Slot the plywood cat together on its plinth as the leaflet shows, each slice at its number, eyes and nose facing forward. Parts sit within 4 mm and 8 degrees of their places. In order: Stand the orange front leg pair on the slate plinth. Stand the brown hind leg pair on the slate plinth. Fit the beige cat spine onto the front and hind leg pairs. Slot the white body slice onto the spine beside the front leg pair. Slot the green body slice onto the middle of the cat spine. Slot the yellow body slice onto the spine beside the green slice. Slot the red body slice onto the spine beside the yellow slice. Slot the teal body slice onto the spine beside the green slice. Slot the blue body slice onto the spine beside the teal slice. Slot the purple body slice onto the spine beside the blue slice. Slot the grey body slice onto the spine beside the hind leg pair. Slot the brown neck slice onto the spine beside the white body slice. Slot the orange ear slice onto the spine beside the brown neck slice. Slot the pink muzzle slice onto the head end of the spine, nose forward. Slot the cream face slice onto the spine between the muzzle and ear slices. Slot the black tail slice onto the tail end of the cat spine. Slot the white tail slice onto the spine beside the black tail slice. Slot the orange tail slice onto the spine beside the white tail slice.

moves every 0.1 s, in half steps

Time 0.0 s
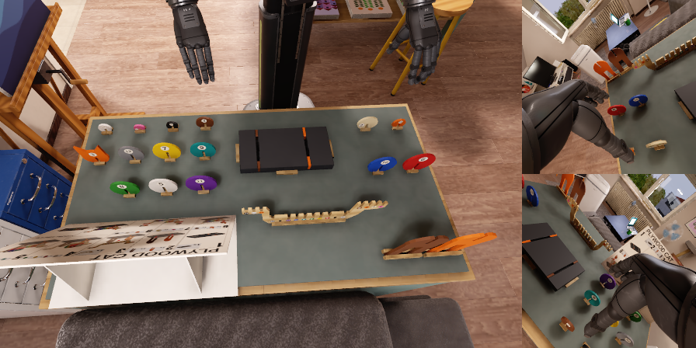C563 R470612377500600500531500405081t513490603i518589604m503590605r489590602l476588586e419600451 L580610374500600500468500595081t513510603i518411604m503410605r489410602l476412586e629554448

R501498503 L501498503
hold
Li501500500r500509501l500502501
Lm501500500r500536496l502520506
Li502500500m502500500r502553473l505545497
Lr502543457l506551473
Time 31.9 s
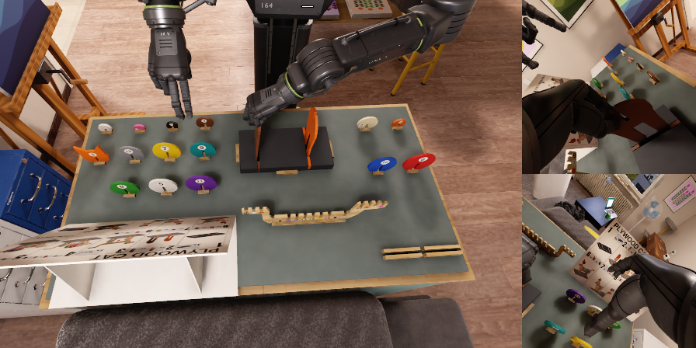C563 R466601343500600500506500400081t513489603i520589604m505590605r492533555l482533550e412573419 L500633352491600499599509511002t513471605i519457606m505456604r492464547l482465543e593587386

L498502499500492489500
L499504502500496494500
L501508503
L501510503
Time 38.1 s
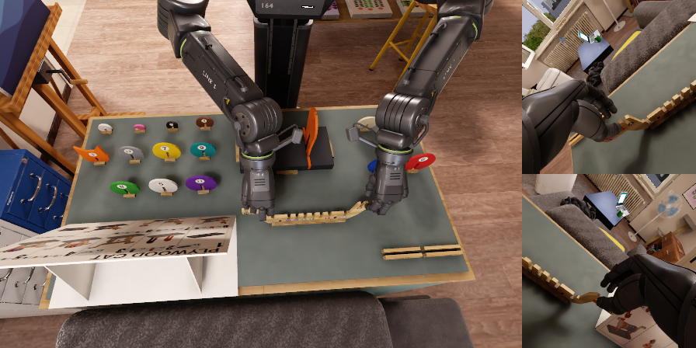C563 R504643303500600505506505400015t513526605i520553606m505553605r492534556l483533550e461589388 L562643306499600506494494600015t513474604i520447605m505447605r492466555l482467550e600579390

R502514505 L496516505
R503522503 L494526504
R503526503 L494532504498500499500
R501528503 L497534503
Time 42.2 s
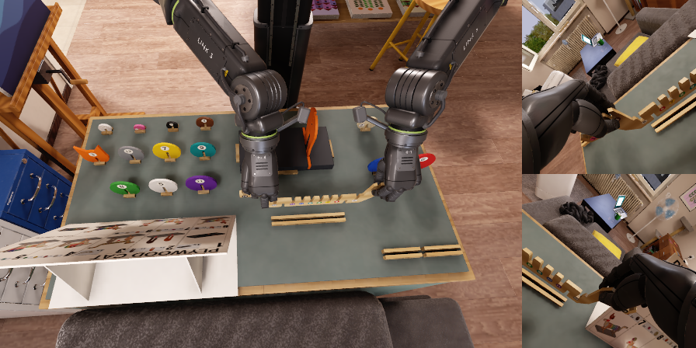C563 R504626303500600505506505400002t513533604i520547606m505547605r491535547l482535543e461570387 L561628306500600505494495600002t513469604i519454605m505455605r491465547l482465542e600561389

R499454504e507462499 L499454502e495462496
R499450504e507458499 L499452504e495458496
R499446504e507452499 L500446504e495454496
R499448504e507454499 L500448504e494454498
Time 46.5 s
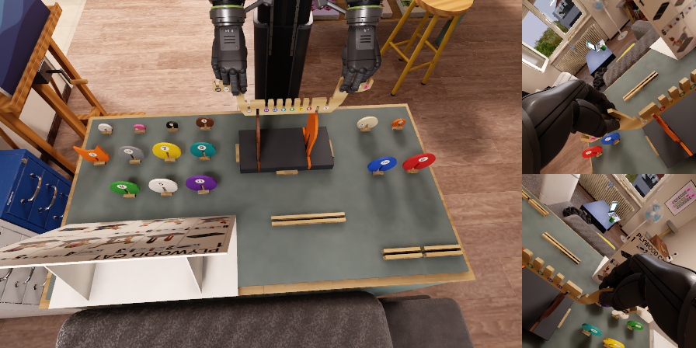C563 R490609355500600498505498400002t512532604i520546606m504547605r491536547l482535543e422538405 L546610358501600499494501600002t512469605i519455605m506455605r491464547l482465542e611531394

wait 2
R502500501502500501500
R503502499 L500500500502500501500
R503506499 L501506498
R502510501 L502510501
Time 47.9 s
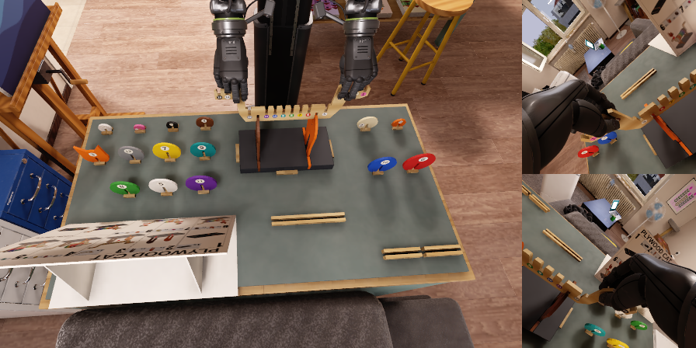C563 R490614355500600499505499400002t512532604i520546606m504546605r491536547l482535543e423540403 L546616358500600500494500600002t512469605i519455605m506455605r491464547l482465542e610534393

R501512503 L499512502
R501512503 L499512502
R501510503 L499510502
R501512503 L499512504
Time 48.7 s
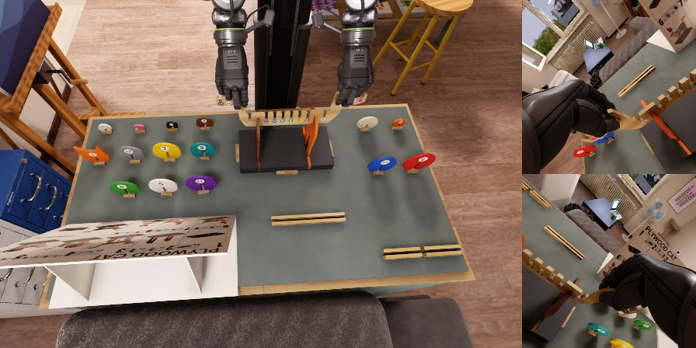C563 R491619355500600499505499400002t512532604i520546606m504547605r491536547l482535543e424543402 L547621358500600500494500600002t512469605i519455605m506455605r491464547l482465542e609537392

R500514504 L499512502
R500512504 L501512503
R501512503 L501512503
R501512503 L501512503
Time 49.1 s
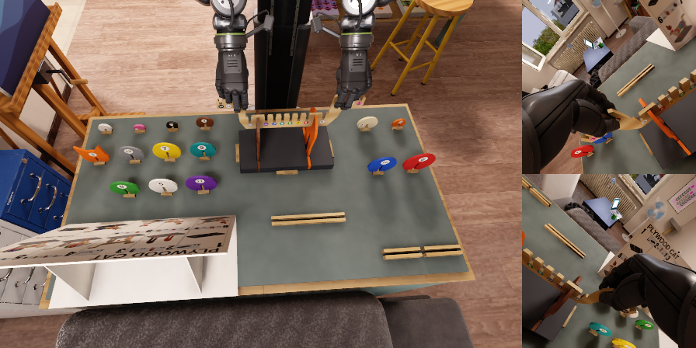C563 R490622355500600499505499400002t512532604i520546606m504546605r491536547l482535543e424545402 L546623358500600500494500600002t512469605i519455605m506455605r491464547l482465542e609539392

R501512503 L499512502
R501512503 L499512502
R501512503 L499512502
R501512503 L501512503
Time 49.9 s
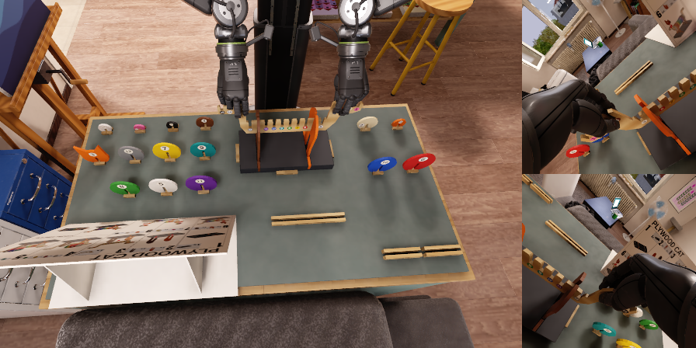C563 R491626355500600499505499400002t512532604i520546606m504546605r491536547l482535543e425548401 L547628358500600500494500600002t512469605i519455605m506455605r491464547l482465542e608543391

hold
Rt501509497i498494498m500497498 L499498504t502491497i500504498m499505498
Rt500503499i499498499m500499499 Lt501497499i500501499m500502499
Rt500499500i500501500m500501500 Lt500501500i500499500m500499500
Rt500499500i500501500m500501500 Lt500501500i499499500m500499500
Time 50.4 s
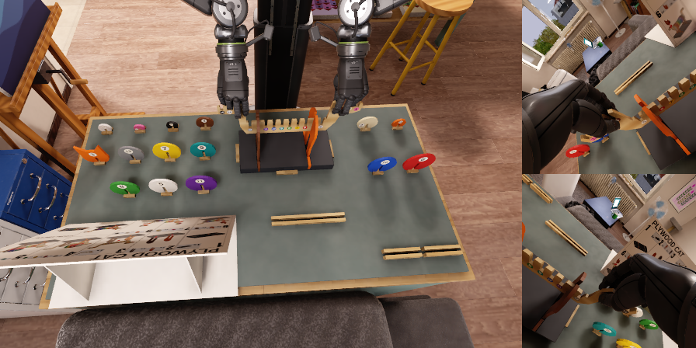C563 R491626355500600499505499400004t512530605i521547606m504547605r491536547l482535543e425548401 L546628358500600500494500600004t512471605i520454605m506454605r491464547l482465542e608543391

Rt500499500i500502500m500502500 Lt500502500i499498500m500498500
R499496502t500498500i500503500m500503500 L501496503t500502500i500497500m500498500
R499484502t501495500i500506500m500505500r500499501l500500501 L501486503t500505500i500494500m500494500r500501501l500501501
R499472502t501496500r500499504l501498502 L501476503t501503500r500500503
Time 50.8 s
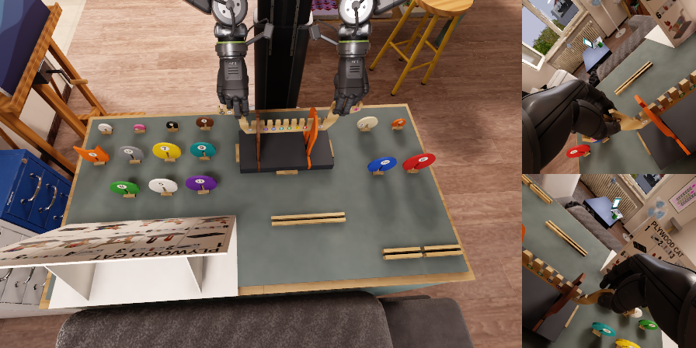C563 R490625355500600499505499400012t512527605i520552606m505552605r491535548l482535543e425547401 L546627358500600500494500600012t512474605i519449605m506450605r491464548l482465543e608542391

R501462503r500499503l500498504 L501466503i501497500r500502505l500502504
R497458501r500499506l500499503e494472504 L501460503r500501503l500501503e502472505
R485454494501500496500e486466514 L502456501r500502503l501501505e504468506
R465454484507500494500m501500501r500500504l501500501 L509456499498502499500r500501503e511468511
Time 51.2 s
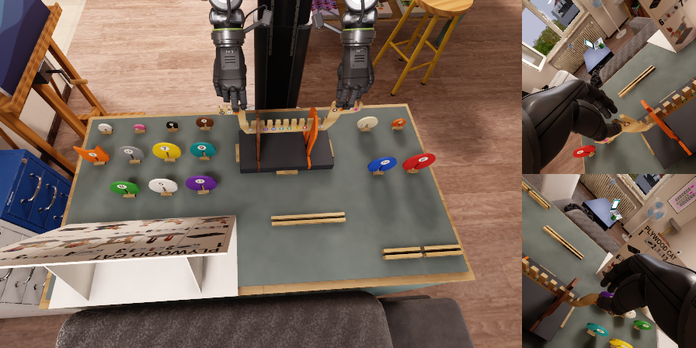C563 R489618354501600500505500400015t513526605i520554606m505553605r492534554l482533547e423543403 L547620358500600499494501600015t513475605i520448605m506447605r491466552l482467548e609538392

R436468466513500490500l501500501 L533462494l501500503e534476522
R412488452520498488500r500500501l500500501 L561474488496500500500r500500502e561496537
R396514443524498488500l500500501 L588492479496500500500l500500501e583522550
R394534441524498488500l500500501 L604514477496500500500e590546560
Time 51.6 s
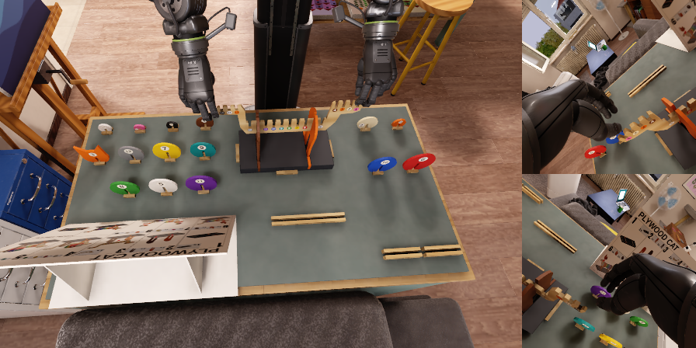C563 R473617346508599513507512401015t513526605i520554606m505553606r492534555l482533548e417539409 L558616355500600497495503600015t513475605i520448605m506447605r492467555l482467550e619536398

R398552442520498488500l500500501 L611532475496500500500e589562568
R403566446511498487500l500500501 L613546476494500500500
R405576452501500486500 L608554476494500500500
R407580457491502486500l501500501 L601558478494500500500
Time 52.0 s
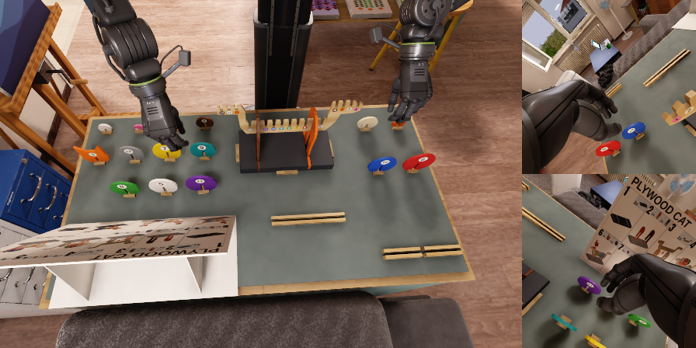C563 R456629335517597520509518402015t513526605i520554606m506553606r492534555l482533549e416546410 L578624350500600494495506600015t513475605i520447605m506447605r492467555l482467550e633546410

R410586460483504484500 L596566480494500500500
R414586462477506487500 L594568481494500500500e526544538
R422580464479506487500 L594570481494500500500e517542528
R433572469485504490500 L594570481494498500500
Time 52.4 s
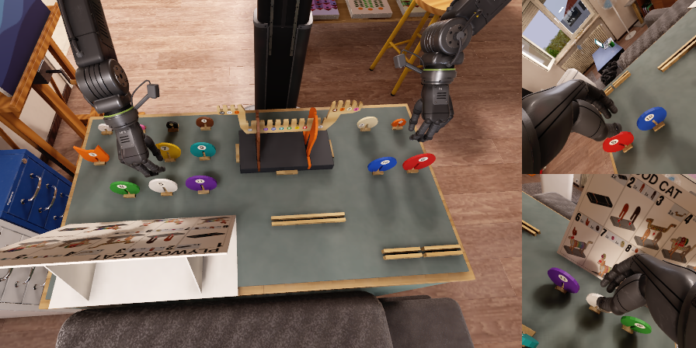C563 R443642328525596509507508401015t513526605i520554606m505553606r492534555l482533550e416561411 L593635346500600491495509599015t513475605i520447605m506447605r492467555l482467550e639553417

R449556477490504492500 L585564482494498498500
R465542486 L571556485494500498500
R483522495497500497500 L551540490
L536528495
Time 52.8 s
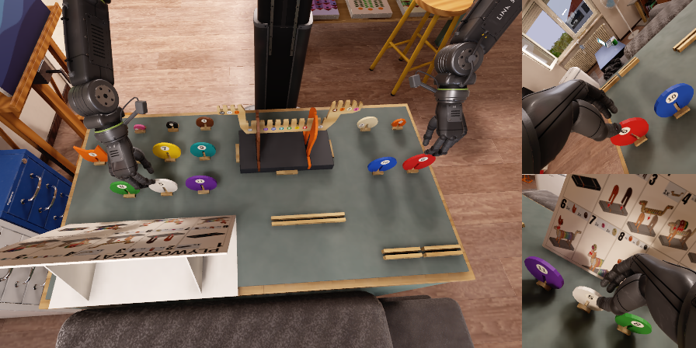C563 R435650324529596505506503400015t513526605i520554606m505553606r492534555l482533550e420573411 L607647343501599488495512599015t513475605i520447605m506447605r492467555l482467550e639558419

L520514497
hold
hold
hold
R502506501
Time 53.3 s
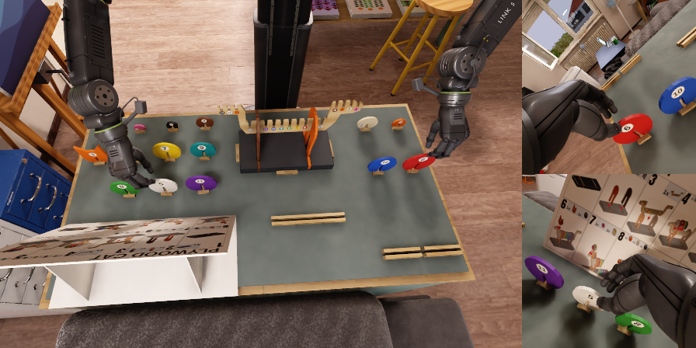C563 R435651324529595505506503400015t513526605i520554606m505553606r492534555l482533550e420573411 L609648342501599488495512599015t513475605i520447605m506447605r492467555l482467550e639559420

R502514501
R502522501
R502524501t500503500i499496500m500496500
R501524503t500505500i499493500m500494500
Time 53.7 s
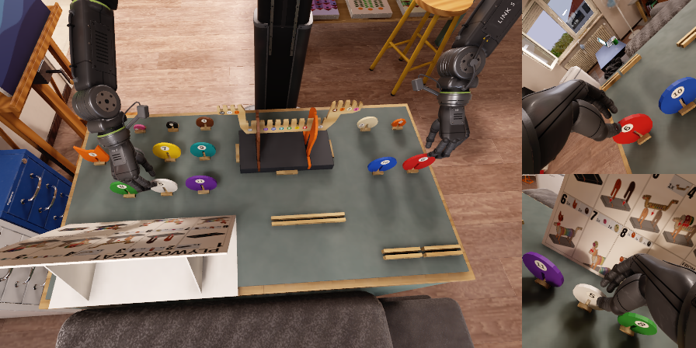C563 R435654324529595505506503400014t513526605i520553606m506552606r492534555l482533550e423576410 L609648342501599488495512599015t513475605i520447605m506447605r492467555l482467550e639559420

R501520503t500505500m500494500
R501514503t500505500i500493499m500493499
R501508503t500505500i500494499m500494499
Rt500504499i500498499m500498499
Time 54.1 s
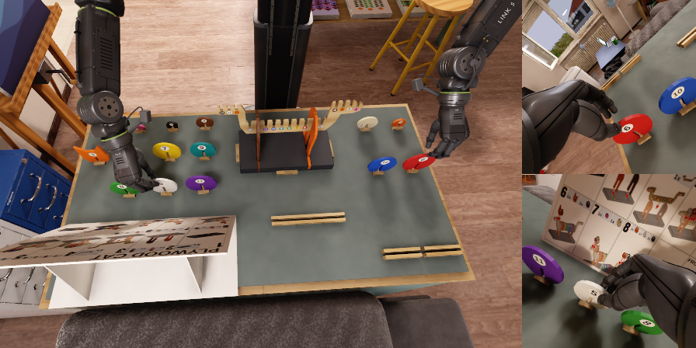C563 R435657324529595505506503400003t513530605i520545606m506545606r492534555l482533550e425579410 L609648342501599488495512599015t513475605i520447605m506447605r492467555l482467550e639559420

R501502503t501510496i499497499m499497498r500500498l500500499
Rt502515494i499496498m499495497l500500498
R501496503i499494498r500500497 L499498502
R499486504t501514495i498493497m500493497l501500498
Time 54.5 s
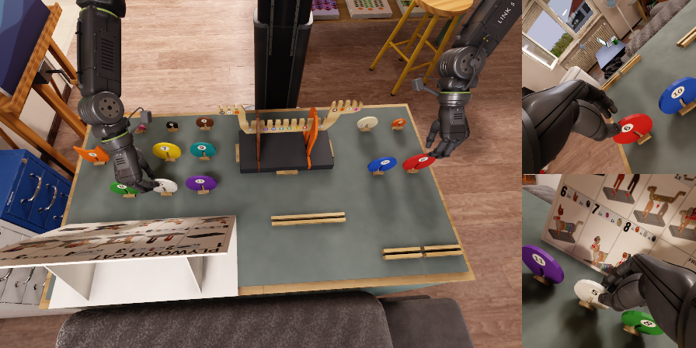C563 R435658324529595505506503400002t513531604i520546605m505545605r492534553l482533548e426579410 L609648342501599488495512599015t513475605i520447605m506447605r492467555l482467550e639559420

R500472504500498500500r500500498l501500498
R509452506500490500500m499493497r500500498
R520436508500482500500r500500498l500500498
R538420513500472500500e471448503
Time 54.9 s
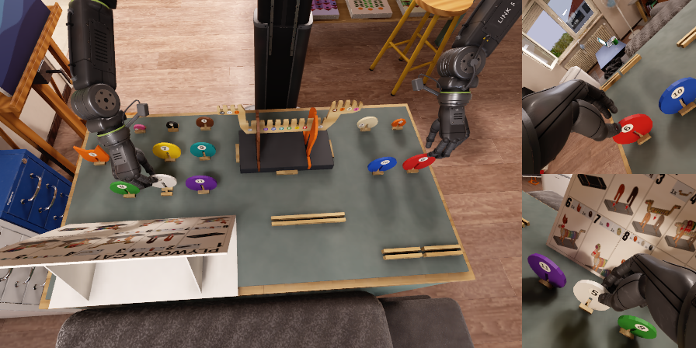C563 R437651324529596506511503401001t512531604i519545605m505545606r492534551l483533546e421575411 L609648342501599488495512599015t513475605i520447605m506447605r492467555l482467550e639559420

R554410517500466500500t502514495r500500498l500500498
R567402520500462500500
R575398521500460500500
R579398523501458498500m500494497r500501498l500501499
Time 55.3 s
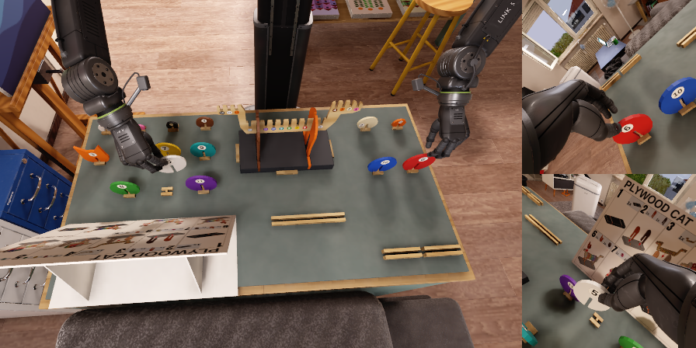C563 R447634327526596512533503406001t513531604i519546605m505545605r492533549l482533544e416564412 L609648342501599488495512599015t513475605i520447605m506447605r492467555l482467550e639559420

R581400524501458498500
R583404524501458498500e506458485
R587408526500458500500
R595416527500458500500
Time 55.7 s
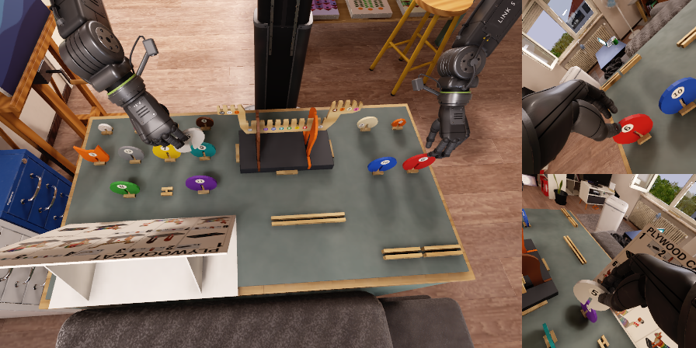C563 R462617331522596518556503417001t513531604i519545605m506545605r492534548l482534543e415556411 L609648342501599488495512599015t513475605i520447605m506447605r492467555l482467550e639559419

R603426528500458500500
R610440531501458498500
R616454533501458498500e544488459
R620470535501460498500e549490459
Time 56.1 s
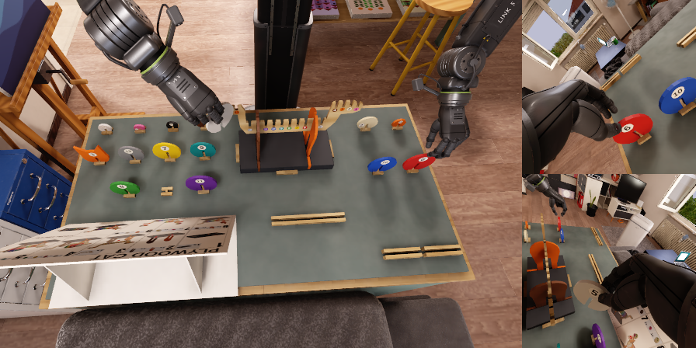C563 R481606337517596523576503434001t513531604i519545605m506545605r492534548l482534543e420553405 L609648342501599488495512599015t513475605i520447605m506447605r492467555l482467550e639559419

R622482535500460500500e559496455
R622492535500460500500e565504457
R622496535500458500500e573504456
R621500537501460498500e580508456
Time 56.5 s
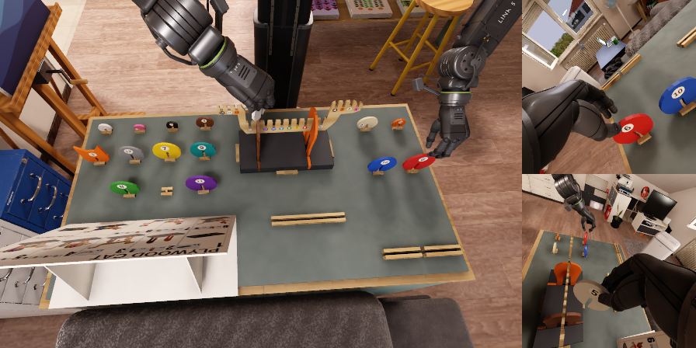C563 R503604343510596527590503456001t513531604i519545605m506545605r492534548l482534543e431552397 L609648342501599488495512599015t513475605i520447605m506447605r492467555l482467550e639559420

R622500535501460498500e591510456
R623502538501460498500e597514461
R621510537498460499500e601516467
R611526534498460499500e607524474
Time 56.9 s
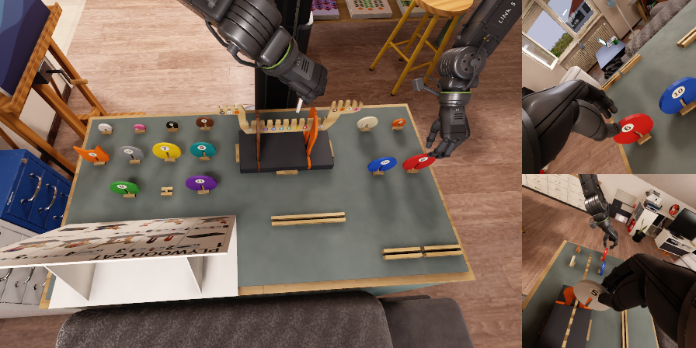C563 R526604349503596529598503480001t513531604i519545605m506545605r492534548l482534543e448554390 L609648342501599488495512599015t513475605i520447605m506447605r492467555l482467550e639559420

R598544530498462499500e609534481
R570556524500468500500e594538490
R543562517498474499500
R518554509498482499500
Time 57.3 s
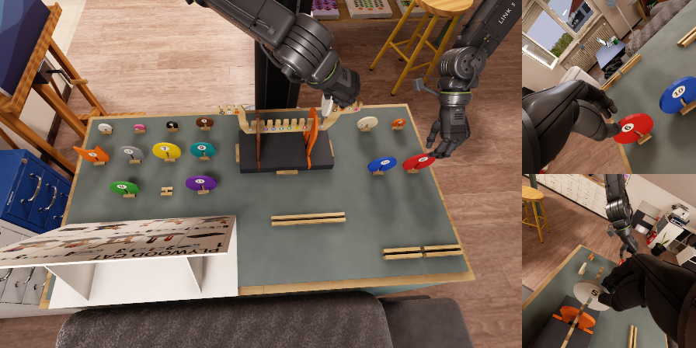C563 R540614353496596529600503502001t513531604i519545605m506545605r492534548l482534543e465560388 L609648342501599488495512599015t513475605i520447605m506447605r492467555l482467550e639559420

R504540506
R499522504
hold
hold
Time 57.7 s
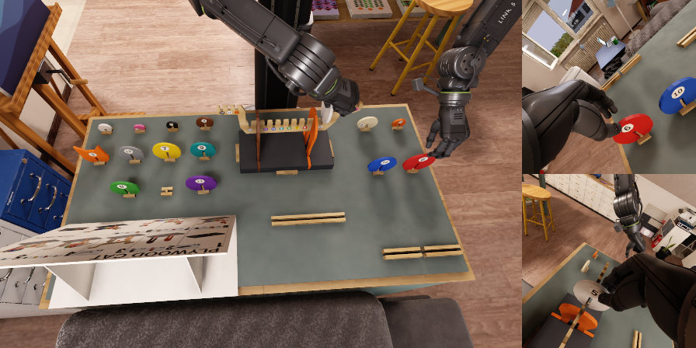C563 R541619353496596528600503506001t513531604i519545605m506545605r492534548l482534543e468564389 L609648342501599488495512599015t513475605i520447605m506447605r492467555l482467550e639559420

R497498503
hold
R497498503501498498500
R494498504501498496500
R493500506501498492500
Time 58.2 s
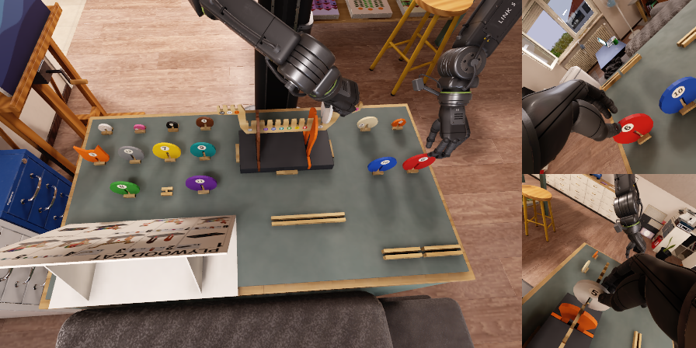C563 R541619353496596528600502506001t513531604i519545605m506545605r492534548l482534543e468564389 L609648342501599488495512599015t513475605i520447605m506447605r492467555l482467550e639559420

R491500505500500489500t501515495i500494498r500501499l500501499
R491502505501498487500
R491504505
R496508505
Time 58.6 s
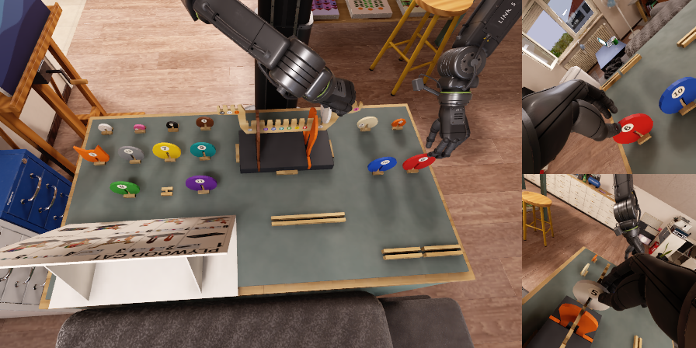C563 R540620354502596529600495507001t513532605i521546606m506546606r492535547l482535542e465566389 L609648342501599488495512599015t513475605i520447605m506447605r492467555l482467550e639559420

R499512504
R499512504
R499512504
R497510503
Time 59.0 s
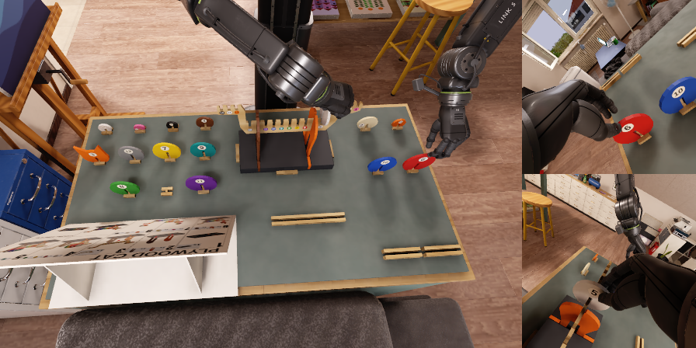C563 R540622354502596529600495507001t513532605i521546606m506546606r492535547l482535542e466568390 L609648342501599488495512599015t513475605i520447605m506447605r492467555l482467550e639559420

R497510503
R497510503
R499512504
R499512504
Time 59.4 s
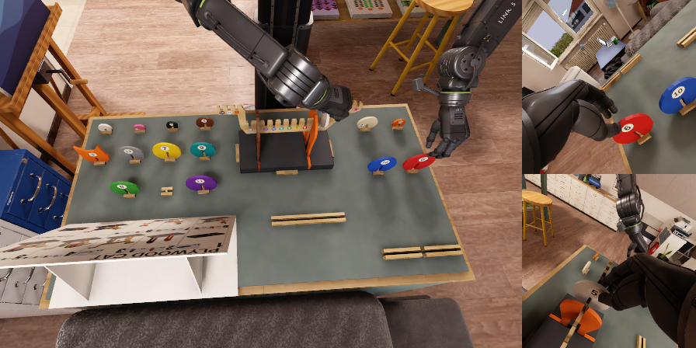C563 R540625354502596529600495507001t513532605i521546606m506546606r492535547l482535542e466569390 L609648342501599488495512599015t513475605i520447605m506447605r492467555l482467550e639559420

R499512504
R497510503
R497510503
R497510503
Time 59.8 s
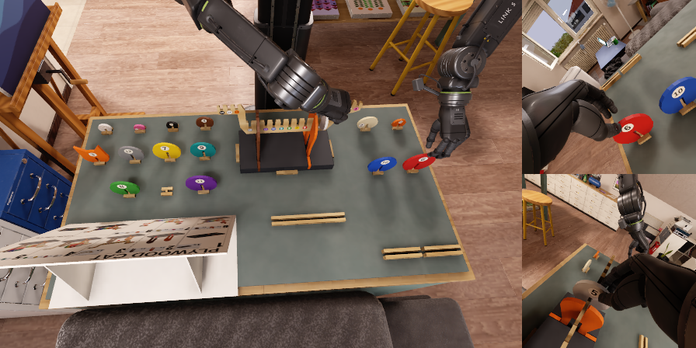C563 R540627354502596529600495507001t513532605i521546606m506546606r492535547l482535542e467570390 L609648342501599488495512599015t513475605i520447605m506447605r492467555l482467550e639559420

R499510504
R499510504
R499512504t502514494i498493497r499501500
R499512504
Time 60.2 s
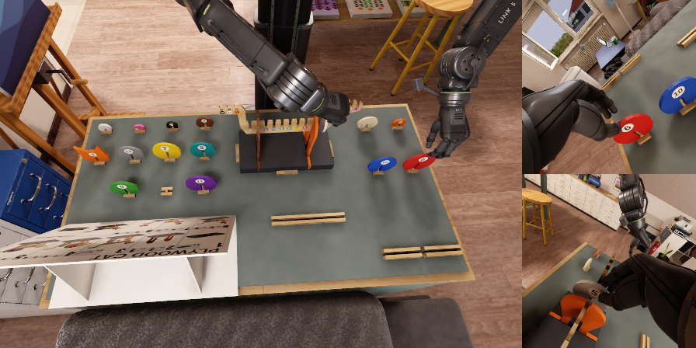C563 R540629354502596529600495507001t513532605i521546605m506546606r492535547l482535542e468571391 L609648342501599488495512599015t513475605i520447605m506447605r492467555l482467550e639559420

R497512503
R497510503
R497512503
R499512504
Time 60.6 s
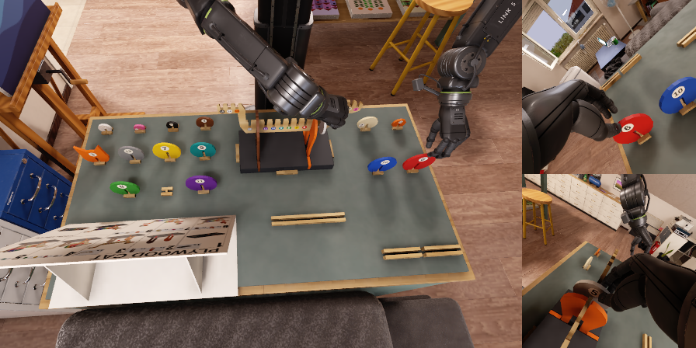C563 R540632354502596529600495507001t513532604i520545605m506546606r491536547l482535542e469573391 L609648342501599488495512599015t513475605i520447605m506447605r492467555l482467550e639559420

R499512504
R497510503
R497506503
hold
